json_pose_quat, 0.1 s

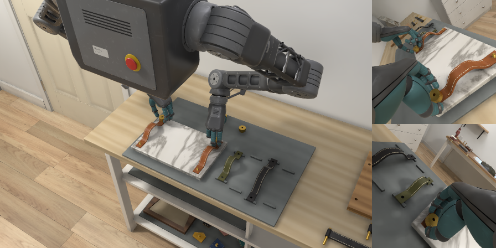R 221 -124 54, -1 1 -100, -96 -28 0, 29, tips 15 25 124, 24 69 125, 6 69 125, -10 40 66. L 219 135 54, 1 1 -100, 7 100 1, 31, tips 15 -24 124, 24 -69 125, 6 -70 125, -10 -40 66. Base. Camera -665 -621 1094, 59 43 -69, 54 -84 -6
{"right": {"position": [0.221, -0.124, 0.054], "rotation": [0.001, -0.800, 0.600, 0.004], "gripper": 0.029, "thumb": [0.015, 0.025, 0.124], "index": [0.024, 0.069, 0.125], "middle": [0.006, 0.069, 0.125], "ring": [-0.010, 0.040, 0.066]}, "left": {"position": [0.219, 0.135, 0.054], "rotation": [0.003, 0.036, 0.999, 0.005], "gripper": 0.031, "thumb": [0.015, -0.024, 0.124], "index": [0.024, -0.069, 0.125], "middle": [0.006, -0.070, 0.125], "ring": [-0.010, -0.040, 0.066]}, "base": [0.000, 0.000, 0.000]}

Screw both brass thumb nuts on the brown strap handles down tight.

{"right": {"position": [0.222, -0.123, 0.054], "rotation": [-0.002, -0.912, 0.409, 0.001], "ring": [-0.010, 0.040, 0.065]}, "left": {"position": [0.218, 0.132, 0.054], "rotation": [0.005, -0.126, 0.992, -0.001], "thumb": [0.015, -0.025, 0.125]}}
